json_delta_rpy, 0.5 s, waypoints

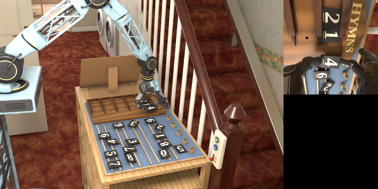R 753 135 54, 11 1 -99, 99 12 11, 49, tips 0 -38 160, 30 94 176, 0 35 161, -30 95 176. Camera 387 -1372 936, 18 87 -46, 98 -19 3

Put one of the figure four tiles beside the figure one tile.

{"arm": {"position": {"x": -1.6, "y": 1.5, "z": -9.6}, "rotation": {"roll": -0.2, "pitch": -0.2, "yaw": 1.1}, "grip": 0.22, "thumb": {"thumb_x": 0.0, "thumb_y": 5.8, "thumb_z": -2.3}, "index": {"index_x": 0.0, "index_y": -0.4, "index_z": 0.1}, "middle": {"middle_x": 0.0, "middle_y": -8.2, "middle_z": -2.7}, "ring": {"ring_x": 0.0, "ring_y": -0.4, "ring_z": 0.2}}}
